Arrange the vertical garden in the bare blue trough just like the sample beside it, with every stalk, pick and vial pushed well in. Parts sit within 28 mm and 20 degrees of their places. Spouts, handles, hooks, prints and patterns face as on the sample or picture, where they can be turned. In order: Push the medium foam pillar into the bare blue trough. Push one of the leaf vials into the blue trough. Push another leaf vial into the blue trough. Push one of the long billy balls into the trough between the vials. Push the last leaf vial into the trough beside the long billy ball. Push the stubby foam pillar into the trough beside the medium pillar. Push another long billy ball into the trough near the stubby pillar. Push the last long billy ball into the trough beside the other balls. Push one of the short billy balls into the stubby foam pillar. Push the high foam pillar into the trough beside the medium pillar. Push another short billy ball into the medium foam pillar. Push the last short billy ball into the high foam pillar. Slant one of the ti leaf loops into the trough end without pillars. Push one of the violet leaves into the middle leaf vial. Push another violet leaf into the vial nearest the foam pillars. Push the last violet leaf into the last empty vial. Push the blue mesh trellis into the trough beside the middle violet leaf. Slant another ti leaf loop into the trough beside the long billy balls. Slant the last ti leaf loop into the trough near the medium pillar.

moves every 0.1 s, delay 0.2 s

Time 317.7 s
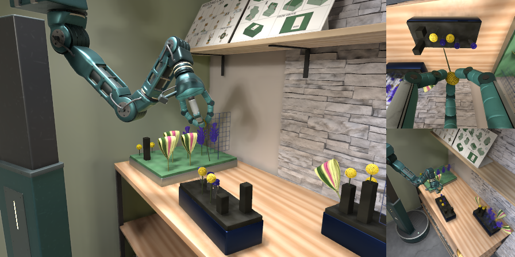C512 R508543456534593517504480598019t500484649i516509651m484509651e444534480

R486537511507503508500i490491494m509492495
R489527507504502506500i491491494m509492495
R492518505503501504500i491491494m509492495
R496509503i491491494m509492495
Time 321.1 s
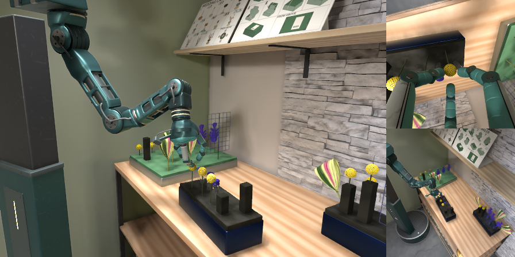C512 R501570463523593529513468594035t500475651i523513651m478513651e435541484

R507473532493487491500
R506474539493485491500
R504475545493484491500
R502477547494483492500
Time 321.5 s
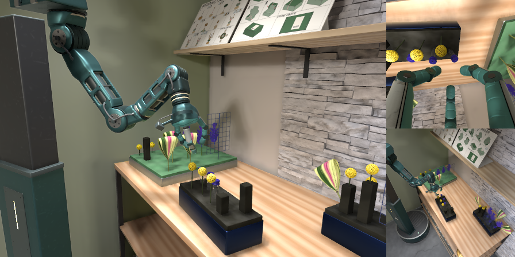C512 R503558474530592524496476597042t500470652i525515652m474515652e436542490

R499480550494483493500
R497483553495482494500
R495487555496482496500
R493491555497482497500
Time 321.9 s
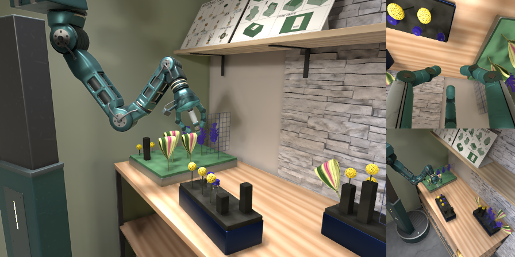C512 R504549494534591523470487595043t500470652i525515652m474515652e435543500

R490494556497483498500
R488497555497483499500
R486500555498483500500
R484502554498483501500
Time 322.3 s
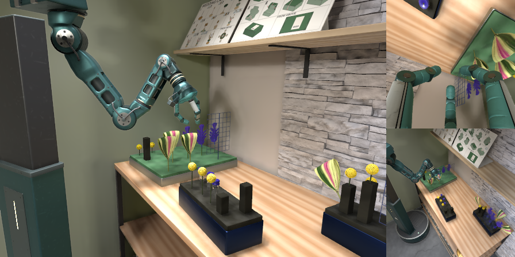C512 R500545517532591526447494585043t500470652i525515652m474515652e433544511

R481504554499484502500
R480505553499484503500
R478508551498484503500
R476509550498484504500
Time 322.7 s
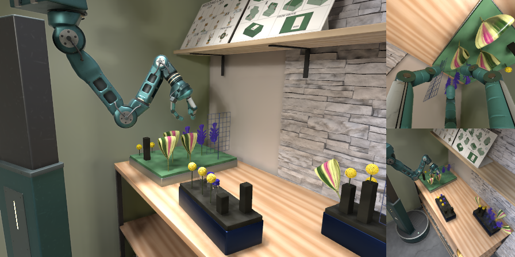C512 R493546541523592530428495570043t500470652i525515652m474515652e430544520

R473512549498485505500
R472514547497485506500
R470517544496486507500
R469518543496486508500
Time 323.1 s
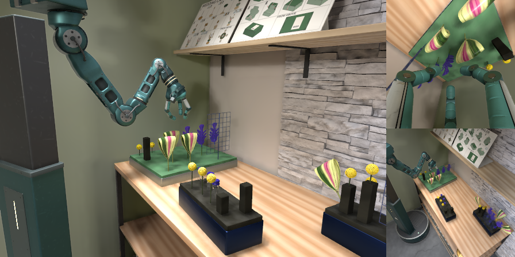C512 R482551562510595530415493552043t500470652i525515652m474515652e425544529

R472520544496485506500
R476521546497485503500
R480523547498485500500
R483525548498485499500
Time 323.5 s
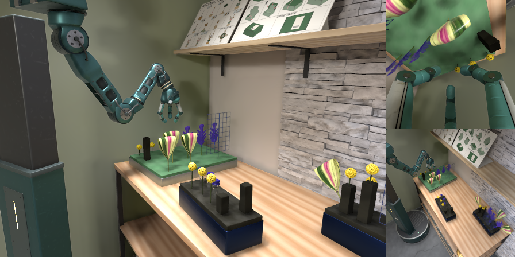C512 R470559580496597524407487533043t500470652i525515652m474515652e420543536

R486530545499486499500
R488533539500488499500
R491533528500492499500
R494530518500494499500
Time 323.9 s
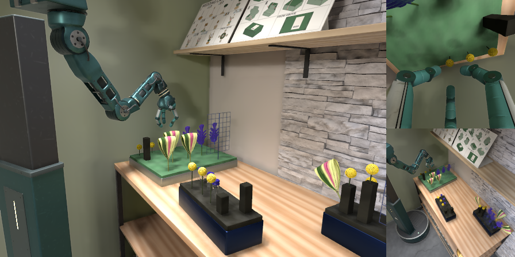C512 R463571599491598520402488513043t500470652i525515652m474515652e416541542

R498524509
R499516503
R500508501
hold
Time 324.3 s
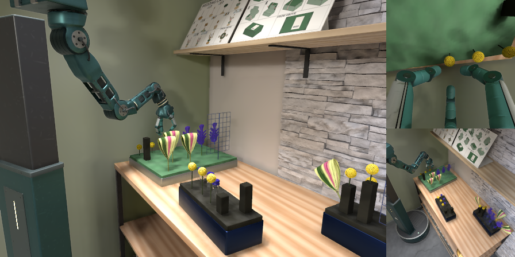C512 R460582606491598518401489506043t500470652i525515652m474515652e414541543

hold
hold
R501506499t500501500i498499500m502499500
R501513499t500505498i492496497m508496497
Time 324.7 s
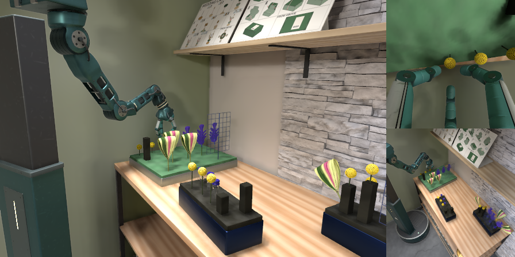C512 R460583607491598519401489506043t500470652i525515652m474515652e414542543

R501520500t500501500i498499499m503499499
R500522500t500506498i493496497m508496497
R500521500t500498502i504502502m497502502
R500517500t500498501
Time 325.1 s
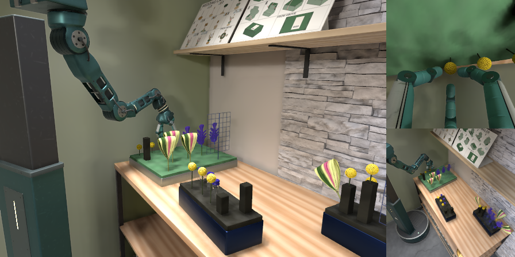C512 R461591607491598519401489506033t500474651i521512651m479512651e414542542

R500510500
hold
hold
hold
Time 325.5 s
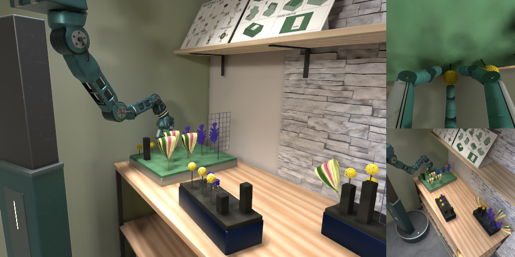C512 R461595607491598519401489506040t500472652i524514653m476514653e413543541

Rt500505500i495497500m505497500
Rt500510500i491495500
Rt500507501i495497500m505497500
Rt500505500i495497500m505497500
Rt500502499i497498499m503498499
Rt500506497i492495496m508496496
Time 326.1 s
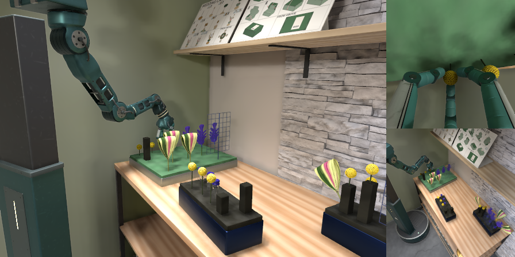C512 R461595607491598519401490506026t500479653i518510653m481511653e413543541

Rt500509496i488493494m512493494
Rt500509496
R500495500
R500489500i490494495m510494495
R500482500
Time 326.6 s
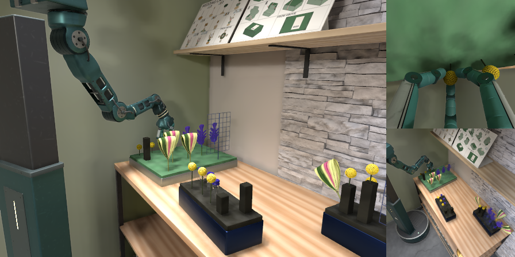C512 R460595607491598519401489506022t500481652i516509652m482510652e413543541

R500477500
R500473500i490494494m511493494
R500469499t500509495i488493493m512493493
R501465497t500511495i487492493m513492493
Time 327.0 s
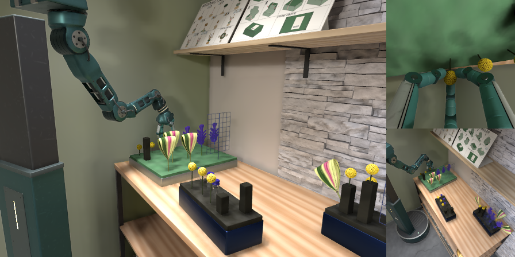C512 R461586607491598519401490506021t500481652i515509652m483510652e414542542

R502457494500501500500t500509496i489493494m511493494
R505451489500503500500t500507497i491494495m509494495
R507449482499505500500t500509496i489493494m511493494
R510451475499506500500t500510495i488492493m513492493
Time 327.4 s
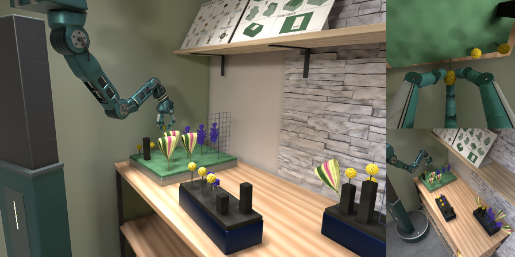C512 R461569604492598520401490508020t500482651i515509651m483510651e417540544

R513455468500506501500i487492493m513491493
R519460464501506499500i487492493m513491493
R527465464502505495500m513491493
R532470464503504492500
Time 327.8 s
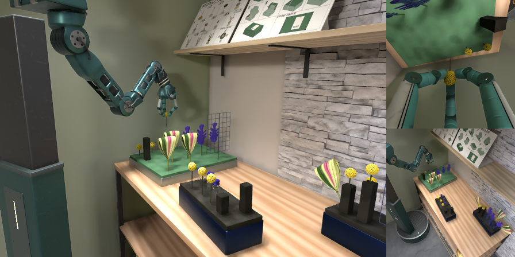C512 R467549592494598521402491517019t500482651i515508651m483510651e423536545

R533475462502505492500
R532479458501506492500t500506498i493495497m508494496
R530481456501506493500i493495497m508494496
R528483454500507494500i493494496m508494496
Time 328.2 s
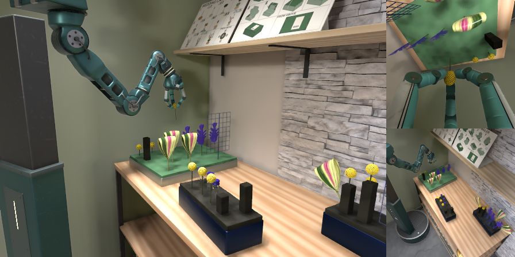C512 R481538575507597524403501524020t500482651i515509651m483510651e431535539

R527485452500507494500t500507497i492494496m508494496
R526487451499508495500i492494496m508494496
R525489450499508496500i492494496m508493496
R522490449499508497500i492494496m508493496
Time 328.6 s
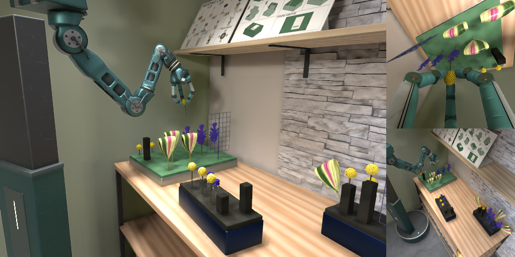C512 R493531555518596524406509534020t500482652i515509652m483510651e438535531

R521492447499509498500i492494496m508493496
R519494447499509499500i492494496m508493496
R517496446499509499500i492494496m508493496
R515498445499509501500i492494496m508493496
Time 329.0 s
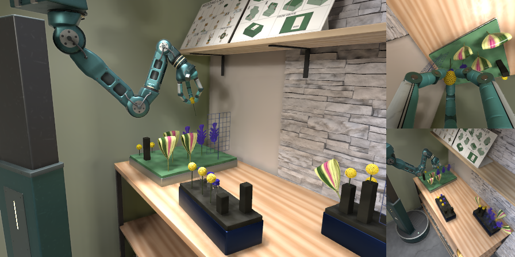C512 R502528533523595520412512545020t500482652i515509652m483510652e444534520

R513500444500510502500i492494496m508493496
R511502444500510503500i492493496m508493496
R509504444500510504500i492493496m508493496
R507506444501510505500i492493496m508493496
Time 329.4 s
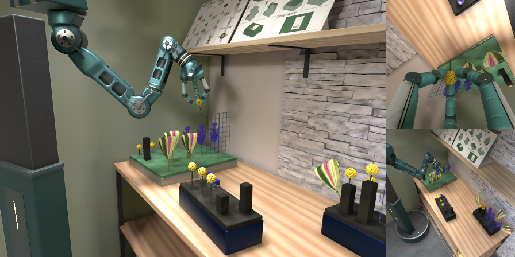C512 R507528509523596517418510557020t500482652i515509652m483510652e448532507

R505508443502511507500i493493496m508493496
R503510444503512508500i493493496m508493496
R501512445504512510500i493493496m508492496
R501514445503511509500i493493496m508492496
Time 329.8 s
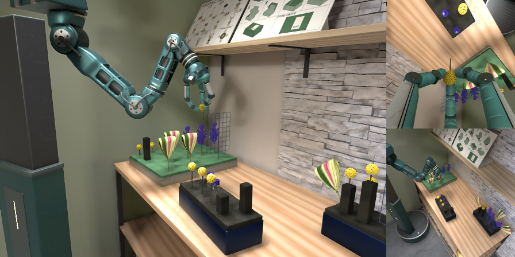C512 R509531486516597517428500569020t500482652i515509652m483510652e451530493

R505514445502510507500i493493496m508492496
R510514446501509504500i493493496m508492496
R514514447501508501500t500508496i492493495m509492495
R516515448500508499500t500509496i490492494m510491494
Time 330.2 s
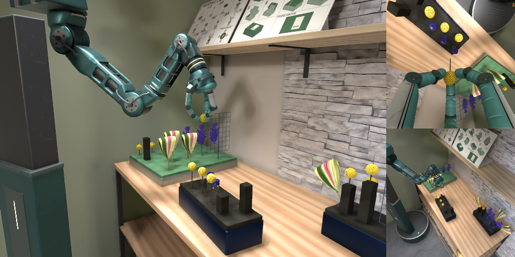C512 R511537463508598519439489579020t500482652i515509652m483510652e452525480

R517516448499507499500t500510495i489491493m512490493
R517520450499507499500t500511495i488490493m512489492
R516524452499506499500i488490493m512489492
R514528459499505499500i489490493m512489493
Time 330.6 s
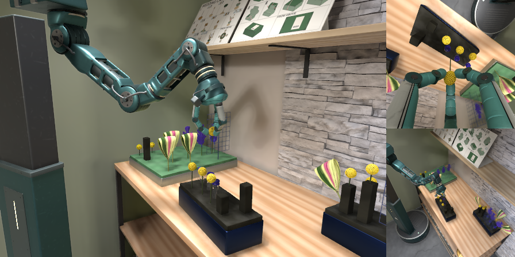C512 R518544441509598519448488585019t500482651i515509651m483510651e452519470

R511530469499504499500i489490493m512490493
R507528480499503499500i489490493m511490493
R504523490i489490493m511489493
R502515498i489490493m511489493
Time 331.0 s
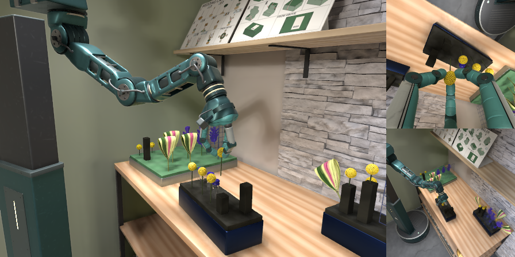C512 R522557426511598519453488588019t500482651i515509651m484509651e453514463

R501507501t500509496i491492495m509491495
Rt500507496i494493496m507492496
Ri494493496m507492496
Rt500507497i494493497m507492496
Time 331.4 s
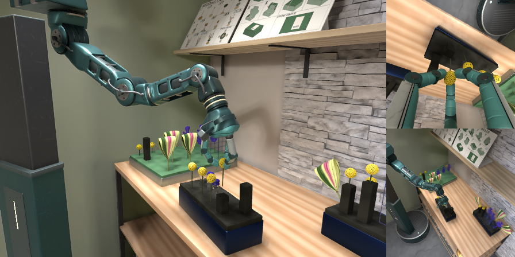C512 R523561426511598518453489588019t500482651i515509651m483510651e452515463

R500503500i494493496m507492496
R500508500i494493496m507492496
R500512500i493493496m507492496
R500513500i493493496m507492496
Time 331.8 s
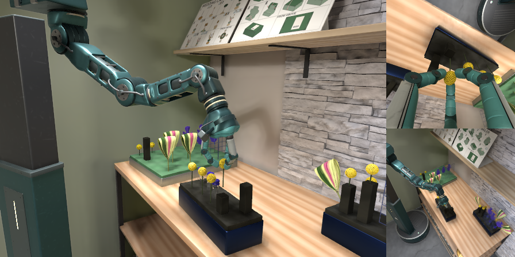C512 R523562426511598518453489588020t500482651i515509651m483510651e452515464

R500514500i494493497m507492496
R500514500i494493497m507492496
R500514500i494493496m507492496
R499517500t500508496i493492495m507492495
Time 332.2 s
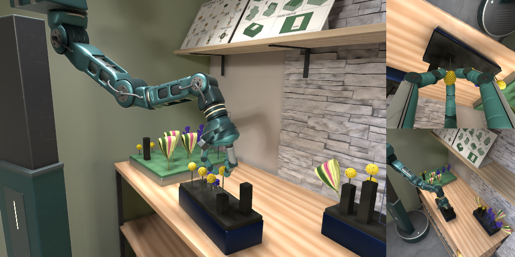C512 R523568425511598518453490588020t500482651i515509652m483510651e452516464

R500517500t500510496i491491495m509490495
R500517500t500511495i490490494m511489493
R500513500i489490493m511489493
Ri489490494m511489493
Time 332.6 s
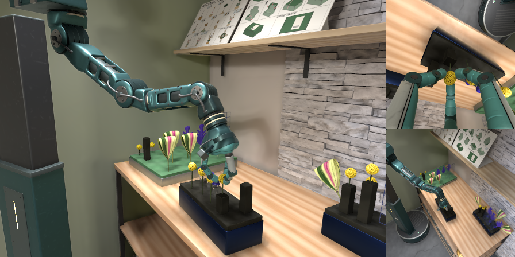C512 R523574425511598518453489588019t500482651i515509651m483510651e451516464

Ri489490494m511489493
Ri490490494m511489494
Ri490490494m511489494
Rt500506498i495495497m506494497
R500499500t500499500i499500500m501500500
Ri501500500m499500500
R500498500t500499500i501501500m499501500
R500494500t500499499i502501499m498501499
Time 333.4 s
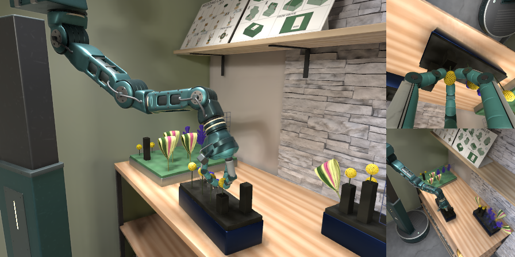C512 R523575426511598518453489588022t500481652i516509652m483510652e451517464

R500488500t500498499m498501499
R500481501t500490500i509505500m492504500
R499475502t500488501i511506501m491505501
R495472508500499500500
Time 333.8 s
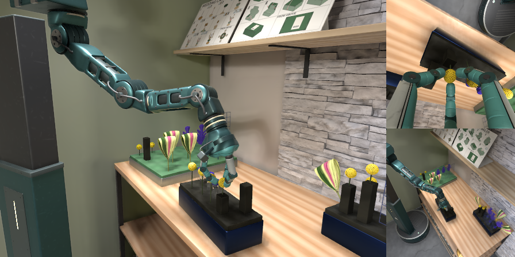C512 R523572425511598518453490588026t500479651i518510651m480511651e451517464

R488474520499496499500i505503501m496502501
R481477532499493499500t500498501
R477478541499490499500
R475479545499489498500
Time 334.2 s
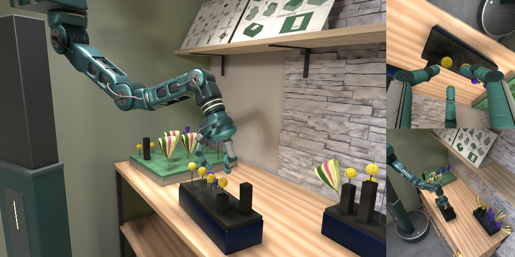C512 R520561431512598517450491586048t500468652i528516652m472516652e448524468

R474481547499488498500
R475483547499486499500
R475485548499485499500
R475488549499485498500
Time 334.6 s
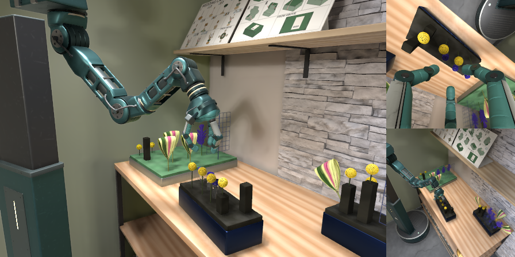C512 R509552450513598516437495577049t500467653i528516652m472516652e442534477

R475491550499484498500
R475493551498483498500
R475495550498484498500
R475496550499484498500
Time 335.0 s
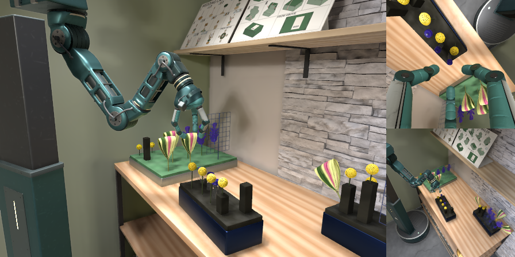C512 R499548470512598516421500562049t500467653i528516652m472516652e436541486

R475498550499483498500
R474500550499483497500
R474501550498483497500
R475503551498484498500
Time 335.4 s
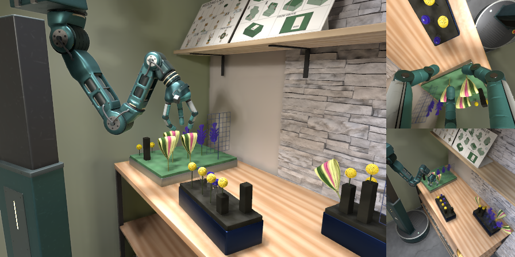C512 R488546491513598516409505541049t500467653i528516652m472516652e429547496

R478506551499484498500
R481509551499484498500
R485512551499485498500
R485514551499485498500
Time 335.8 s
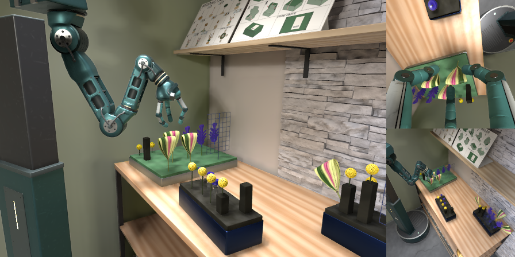C512 R478548512513598516402510519049t500467653i528516652m472516652e420551505

R482515550499486497500
R477515548499486497500
R472515547499487498500
R469514544499487498500
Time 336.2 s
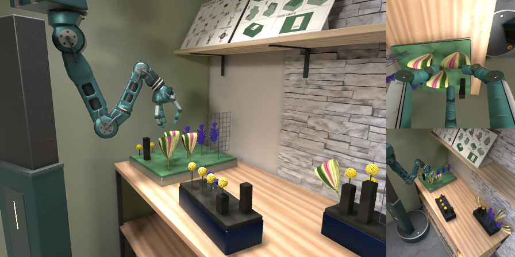C512 R471554534513598516401514497049t500467653i528516652m472516652e409554510

R466514541499488498500
R463514537499489498500
R461514533499490499500
R465514529500491499500
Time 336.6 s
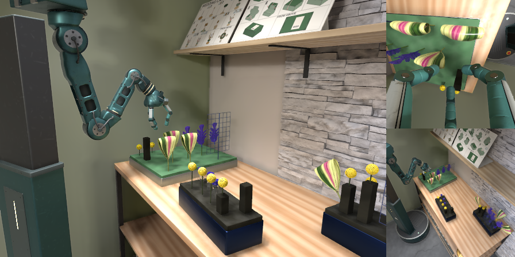C512 R458560552514598516404517479049t500467653i528516652m472516652e399556511

R474515526500493499500
R484515520500496500500
R492513513500498500500
R496509506
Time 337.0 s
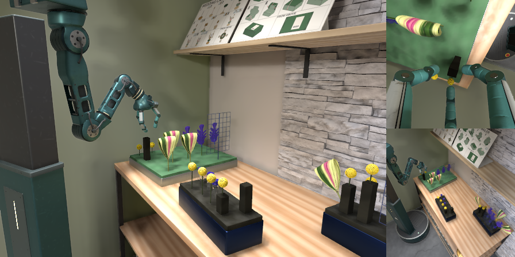C512 R445566564514598516407518468049t500467653i528516652m472516652e393557508

hold
hold
hold
R500507501t500503499i498499499m503499499
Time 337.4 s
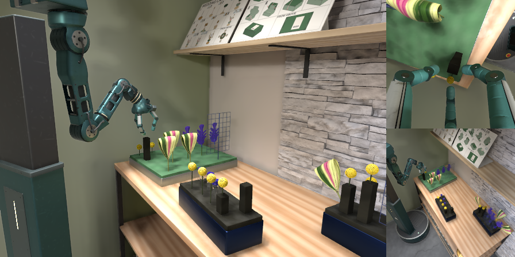C512 R443569566513598516407518467049t500467653i528516652m472516652e392557507

R500515501t500507498i493496498m507496498
R500522500t500503499i498499499m502499499
R500524499t500499501i501501501m498501501
R500522500t500497501
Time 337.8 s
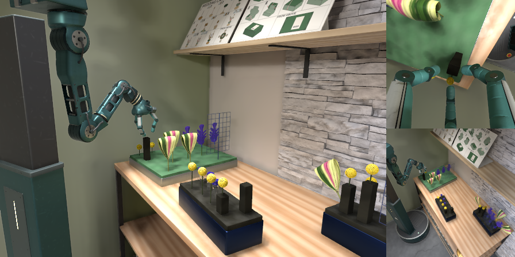C512 R443573567513598516407518467040t500471651i525514651m476514651e390557504

R500518500
R500510500
R500504500
hold
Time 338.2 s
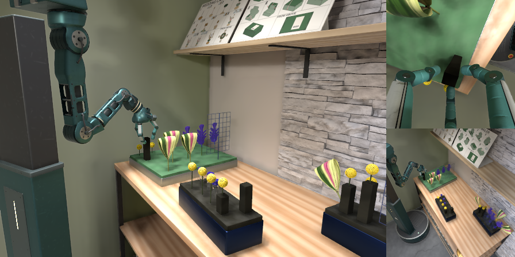C512 R443582567513598516407518467046t500469652i527516652m473516652e388557501

hold
Rt500503500i498499500m502499500
Rt500505500i496498500m504498500
Rt500505500i496498500m504497500
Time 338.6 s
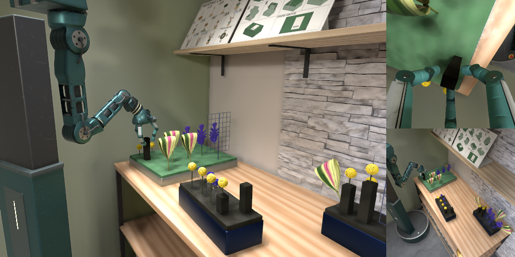C512 R443582567513598516407518467045t500469652i527515652m473516652e388557501

Rt500505500i496498500m504497500
Rt500505500i496497500m504497500
Rt500505500i500500499m504497500
Rt500505500i501500500m504497500
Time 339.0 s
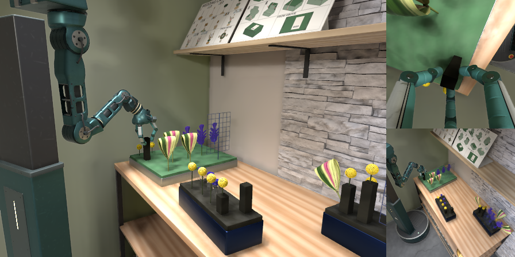C512 R443582567513598516407518467034t500476652i523513653m478513653e388557501

Rt500499500m504497500
Rt500502499i497498499m502499499
Rt500506498i491495497m506496497
R500499500t500509497i489494496m510494495
R500493500
R500485500
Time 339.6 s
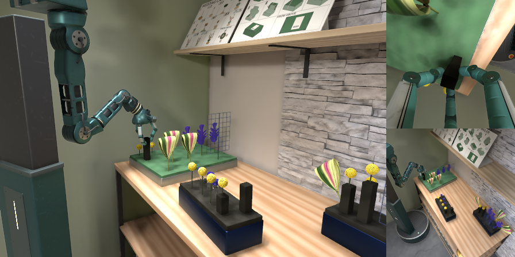C512 R443582567513598516407518467029t500479652i523513652m482511652e388557501

R500479500t500508496i489494495m510494495
R500476500t500509496i488493495m512493494
R500473500t500510495i486492493m513493493
R500472499i486492494
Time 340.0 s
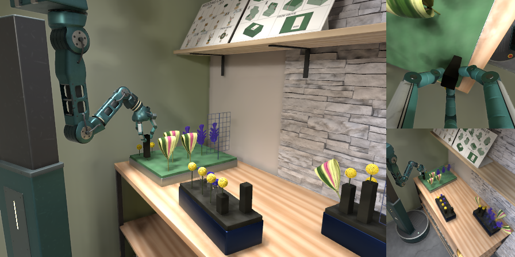C512 R443576567513598516407518467028t500480652i523513652m482510652e390557504

R500469500
R501464501m512493494
R507457506500502500500
R514453510500504500500
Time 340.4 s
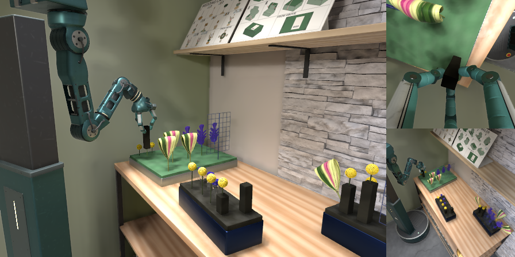C512 R443564567514598516407518467027t500480652i522513652m483510652e395556512

R522451509501507498500
R529453504502508496500
R534456498503509493500
R537458492503509491500
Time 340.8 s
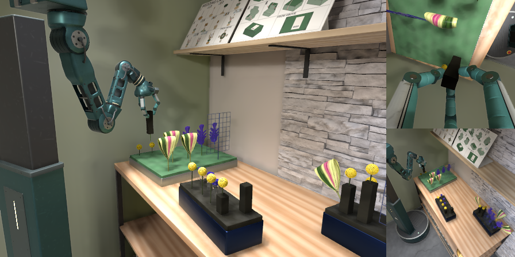C512 R450544570517597517406521474027t500480652i522513652m483510652e409549532

R538463484503509491500
R539468476502510492500
R538475469501511494500
R537481463500512495500
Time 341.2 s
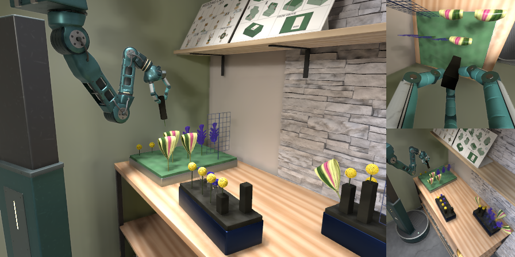C512 R466527565530594518406532487027t500480652i522513652m483510652e421541538

R533489457500513497500
R529495452500513499500
R524501449500514500500t500509496i485493493m512494494
R520505447500514501500i485493493m512494494
